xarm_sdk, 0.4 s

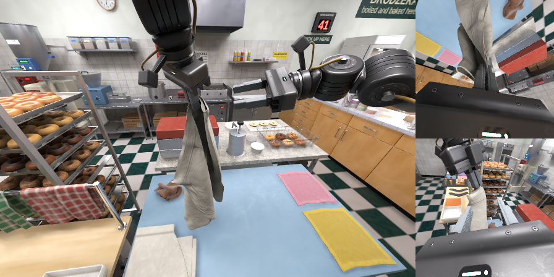R 481 -170 1566, 36 90 -23, 89 -27 36, 56. L 506 -56 1543, 39 -23 -89, 82 53 22, 3. Base. Head -12 32. Camera 138 -19 1662, 83 -17 -52, -20 -98 0
right.set_servo_cartesian([480.9, -169.6, 1565.8, 122.7, -64.9, 127.9])
right.set_gripper_position(437)
left.set_servo_cartesian([506.4, -56.3, 1542.9, 166.2, 23.3, 117.7])
left.set_gripper_position(25)
base.move(0.0, 0.0, 0.0)
head.move(-11.5, 31.6)

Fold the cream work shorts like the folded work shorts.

right.set_servo_cartesian([484.9, -147.3, 1556.4, 115.3, -64.6, 129.8])
left.set_servo_cartesian([515.3, -46.3, 1542.6, 168.2, 24.1, 129.9])
left.set_gripper_position(0)
head.move(-11.4, 31.6)
